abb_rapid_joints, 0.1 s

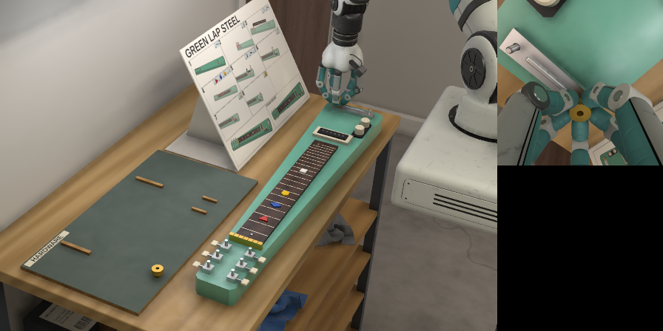R joints 46 55 85 0 40 -37, 474 -435 70, 0 0 -100, 99 -16 0, 16, tips 0 -16 146, 16 -6 146, 10 13 145, -9 12 146, -15 -5 146. Torso joints 811. Base. Camera -56 1243 976, 35 -77 -54, -90 -44 4
MoveAbsJ [46.4,54.9,85.4,-0.2,39.8,-37.0], vmax, fine, tool0;
g_MoveTo 16.0;
Set_thumb [0.0,-16.2,145.8];
Set_index [15.6,-5.7,146.3];
Set_middle [9.9,13.1,145.5];
Set_ring [-9.1,12.5,146.3];
Set_little [-15.4,-5.4,146.4];
Set_torso [811.2];
Set_base [0.0,0.0,0.0];

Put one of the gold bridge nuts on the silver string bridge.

MoveAbsJ [46.5,55.0,85.2,0.0,40.0,-10.7], vmax, fine, tool0;
g_MoveTo 1.6;
Set_thumb [0.0,-9.6,142.1];
Set_index [3.9,-3.6,140.3];
Set_middle [3.0,7.5,141.0];
Set_ring [-3.0,5.0,141.4];
Set_little [-4.1,-3.0,140.4];
